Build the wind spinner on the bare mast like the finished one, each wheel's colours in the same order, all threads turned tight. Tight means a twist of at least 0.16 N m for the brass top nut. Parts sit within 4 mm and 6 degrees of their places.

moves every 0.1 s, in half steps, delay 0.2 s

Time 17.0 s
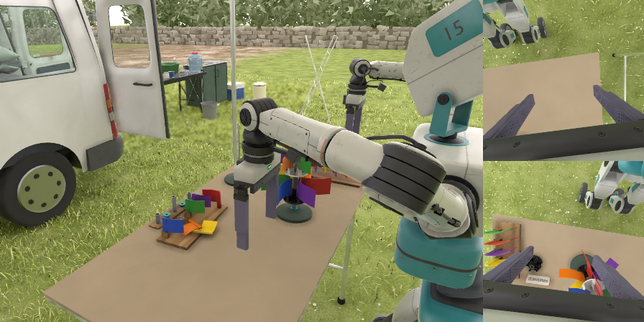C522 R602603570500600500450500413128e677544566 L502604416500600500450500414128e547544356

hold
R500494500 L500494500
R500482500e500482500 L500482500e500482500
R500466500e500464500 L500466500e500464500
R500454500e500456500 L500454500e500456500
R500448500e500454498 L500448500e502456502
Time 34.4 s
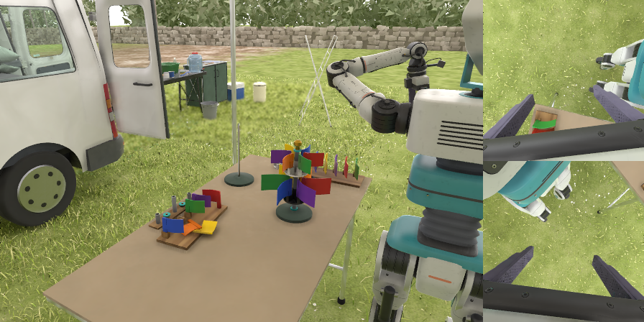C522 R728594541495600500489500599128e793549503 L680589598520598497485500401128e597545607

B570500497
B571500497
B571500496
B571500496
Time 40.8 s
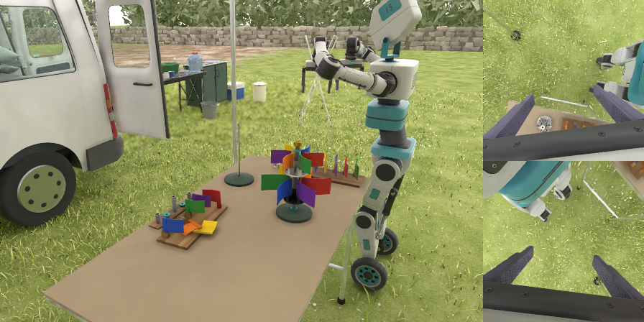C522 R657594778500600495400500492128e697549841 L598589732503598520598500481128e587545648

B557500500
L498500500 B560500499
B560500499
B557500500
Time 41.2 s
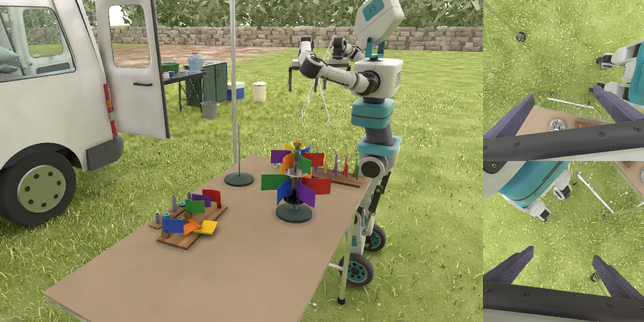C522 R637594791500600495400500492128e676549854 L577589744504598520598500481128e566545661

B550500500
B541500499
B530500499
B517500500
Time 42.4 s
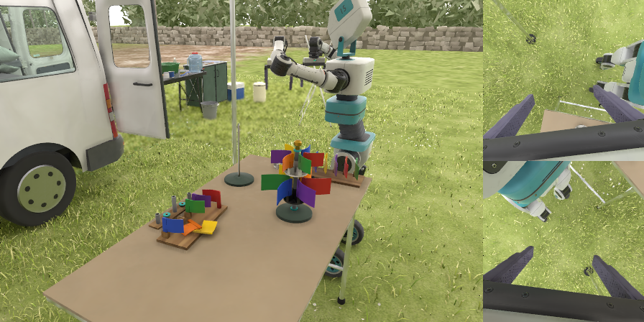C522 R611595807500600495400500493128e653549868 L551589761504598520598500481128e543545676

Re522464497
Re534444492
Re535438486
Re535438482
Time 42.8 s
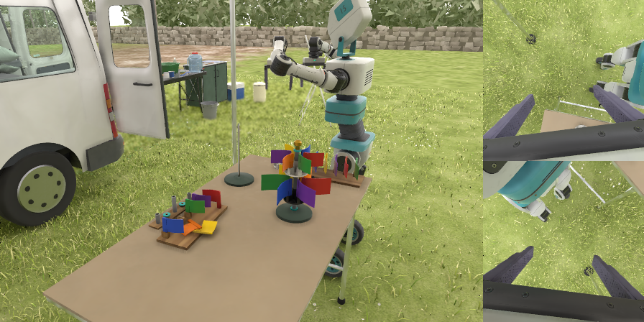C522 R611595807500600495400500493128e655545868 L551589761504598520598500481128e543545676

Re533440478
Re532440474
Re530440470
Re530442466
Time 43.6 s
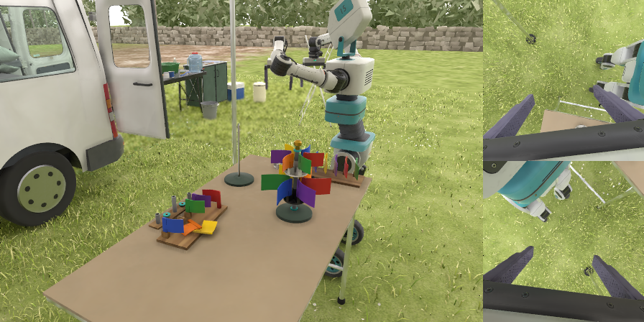C522 R611595807500600495400500493128e669519857 L551589761504598520598500481128e543545676

Re520450442
Re518452437
Re515456433
Re510466443
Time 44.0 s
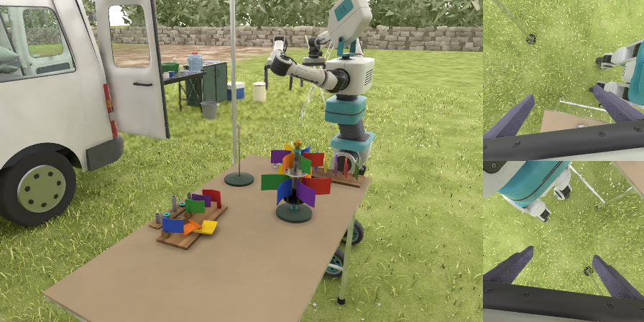C522 R611595807500600495400500493128e675504841 L551589761504598520598500481128e543545676

hold
hold
hold
hold
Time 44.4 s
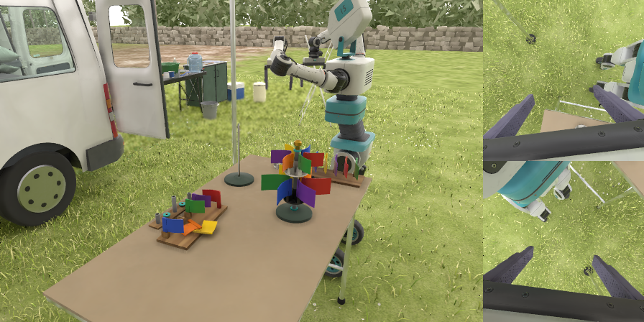C522 R611594807500600495400500493128e677500834 L551589760504598520598500481128e543545676

hold
B502500500
B510500502
B521500504
B532500505
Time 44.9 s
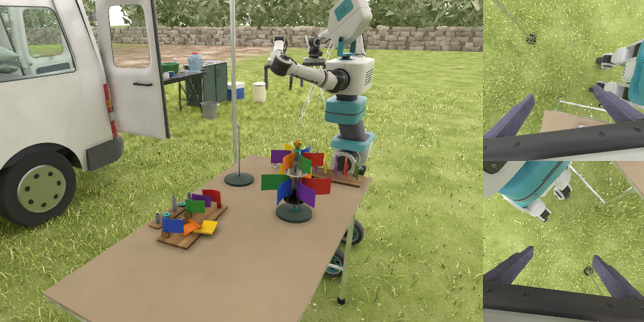C522 R610594807500600495400500493128e675500835 L551589761504598520598500481128e542545676

B541500506
B549500507
B555501509
B560501510
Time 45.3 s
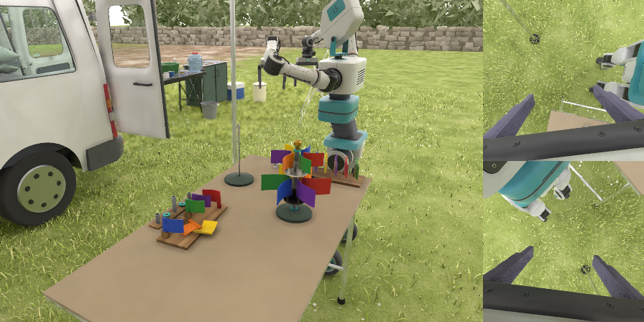C522 R596594814500600495400500491128e658500844 L538589767503598520599500483128e528545683

B563501510
B565500510
B565500510
B564501510
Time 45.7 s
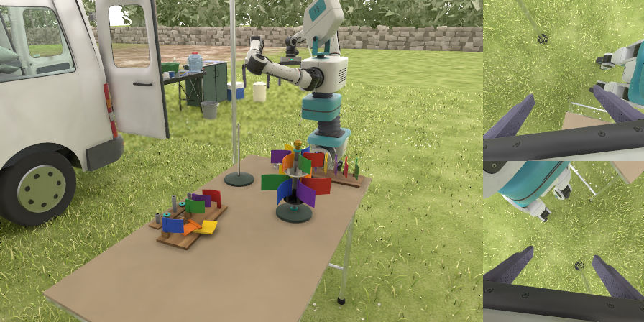C522 R570594827501600495401500488128e631500859 L513589777503598520599500486128e506545694

B561501509
B556500509
B549500508
B541500507
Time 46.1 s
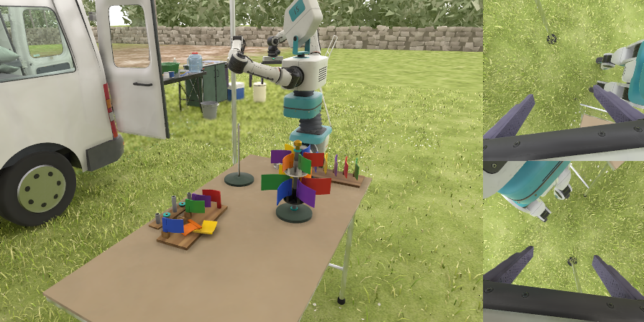C522 R543595838501600495401500485128e604500872 L488589788502598520599500489128e484545703

B532500505
B523500503
B513500502
B506500502
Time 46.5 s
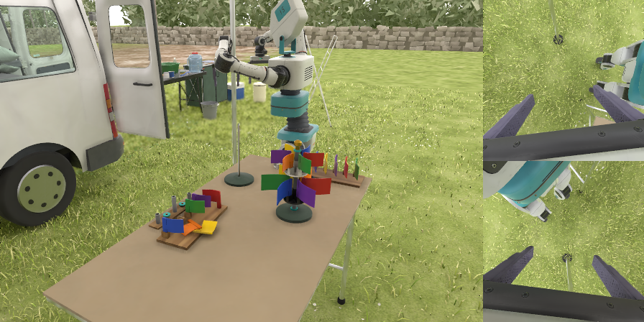C522 R527595845501600495401500483128e589500879 L472589794502598520600500491128e472545709

B508500508
B517501517
B529501527
B539501536
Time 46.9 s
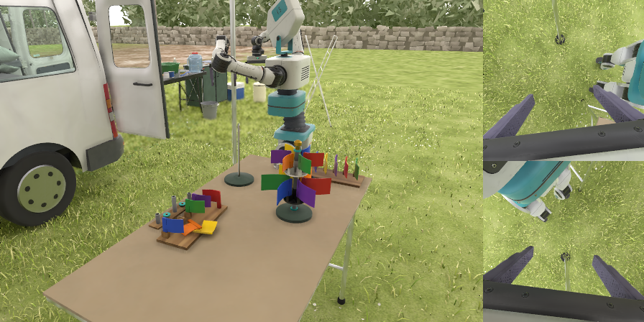C522 R523594846501600495402500481128e582500881 L469589793501598520600500493128e470545708

L496502500 B547502544
R498500500 B554502550
B560503556
L498502498 B563504560
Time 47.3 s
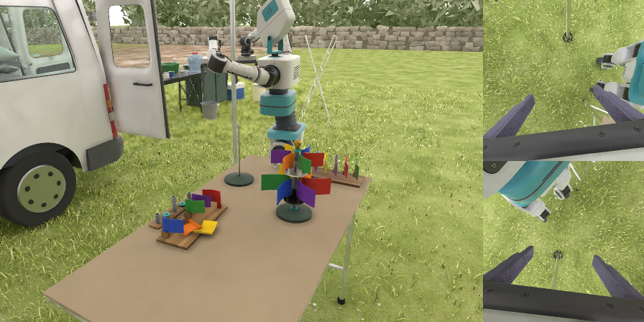C522 R499594846501600495405500470128e551500889 L452589787499598520600500505128e462545702

B565504561
B565503561
R500500498 B564503561
B561504558
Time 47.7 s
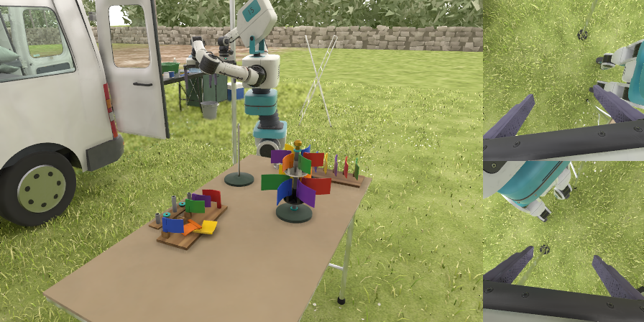C522 R462594840503600495412500453128e505500892 L426589774495598520597500523128e453545691

B556503553
B550502547
B542502540
L502498502 B533502532
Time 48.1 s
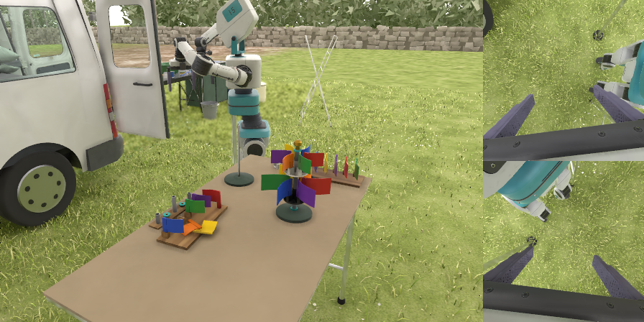C522 R432595830503600496420500439128e472500889 L408589759493598519593500538128e448545683

B523501523
R504498502 B513500513
L502498504 B505500506
B504500508
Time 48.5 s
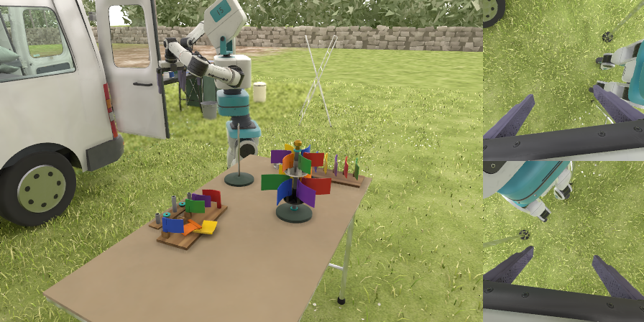C522 R413595820504600496427500431128e446500883 L396589747491598518588500548128e444545676

B508500518
B514500530
B520500541
L500502498 B524501551
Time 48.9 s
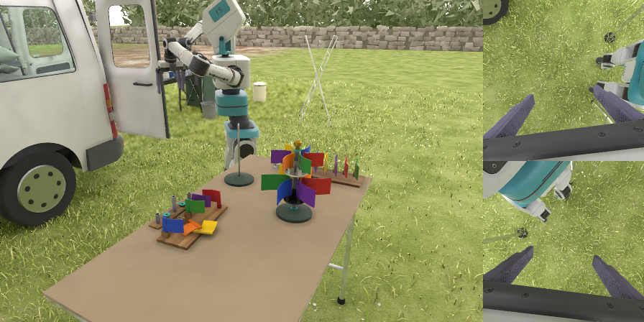C522 R410594817504600496430500428128e438500880 L396589743490598517586500551128e447545673

B527501559
B530502565
R500500498 L500500498 B533502570
B534502574
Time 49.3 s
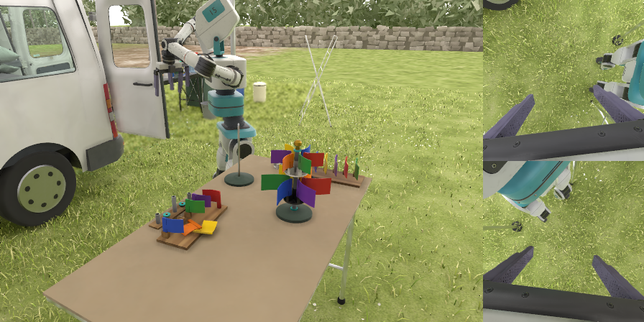C522 R397594801504600497443500418128e413500867 L396589726487598515576500565128e459545665

B535502576
B535503576
B534503574
B532502571
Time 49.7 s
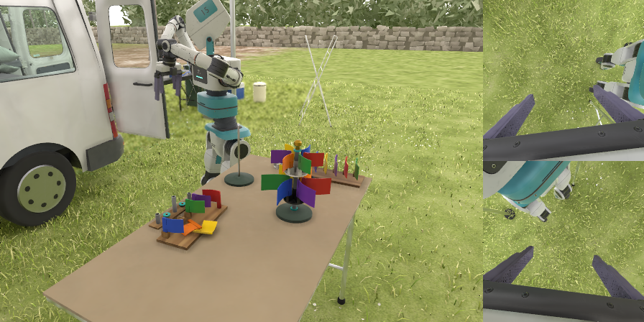C522 R384594776505600498464500407128e384500843 L400589702484598512559500581128e476545657

B530502566
B527502559
B524501552
B520501543
